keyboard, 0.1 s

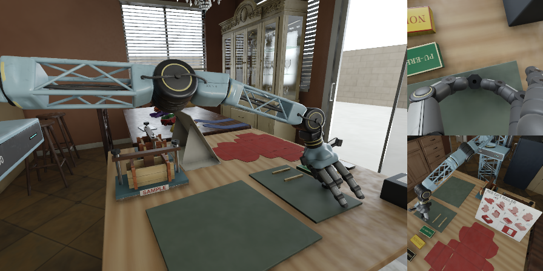R 453 415 686, 39 92 1, 14 -5 -99, 24, tips 0 -26 158, 30 111 167, 0 21 159, -30 113 167. Base. Camera 439, -1 29 96, 100 4 0

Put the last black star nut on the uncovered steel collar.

> r3 x15 index 0 -3 2
